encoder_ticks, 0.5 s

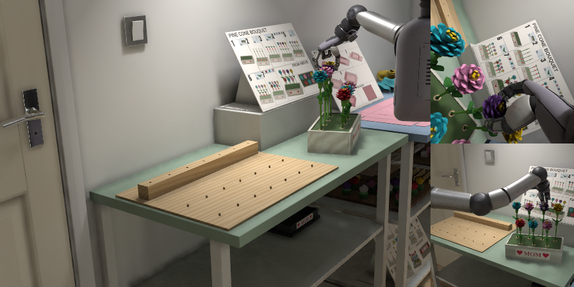R joints 138 102 67 63 -92 -72 -40, 353 -661 1019, 1 -14 -99, 100 -5 2, 46, tips 13 9 104, 20 68 105, 5 66 105, -8 35 48. Torso joints 780. Base. Camera 123 1290 1311, 30 -91 -27, -95 -30 -5
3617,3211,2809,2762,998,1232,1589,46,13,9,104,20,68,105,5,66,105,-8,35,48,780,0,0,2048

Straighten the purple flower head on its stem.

3614,3238,2829,2804,977,1219,1607,31,13,13,105,20,67,105,5,63,104,-8,35,50,780,0,0,2048
